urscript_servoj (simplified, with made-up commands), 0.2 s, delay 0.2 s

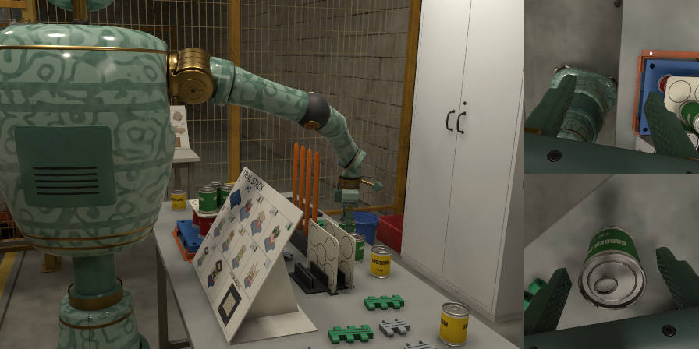R joints 36 75 -72 47 125 -63 -98, 279 -696 55, 0 1 -100, -98 19 0, 82. L joints 109 2 -98 102 123 -98 -48, 367 -62 355, 21 0 -98, 4 -100 0, 66. Torso joints 481. Base. Camera -1150 -276 563, 97 -10 -23, -10 -99 1
right: servoj([0.6248, 1.3006, -1.2653, 0.8168, 2.1863, -1.1065, -1.7108])
right: rq_move(66)
left: servoj([1.9075, 0.0363, -1.7044, 1.7862, 2.1525, -1.7153, -0.8410])
left: rq_move(103)
set_torso([0.481])
set_base([0.000, 0.000, 0.0000])

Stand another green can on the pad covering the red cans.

right: servoj([0.6142, 1.2767, -1.2624, 0.7869, 2.1858, -1.0931, -1.7274])
set_base([0.000, 0.000, 0.0006])
